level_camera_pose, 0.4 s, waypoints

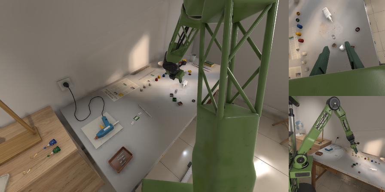R 242 507 736, 38 83 41, 73 0 -68, 46. Base. Head 5 42. Camera 1463, 0 67 74, 100 0 0
R561627434538583541573500432046 B500500500 E500500

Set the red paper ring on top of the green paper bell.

R560627434538583541573500432046 B500500441 E501500
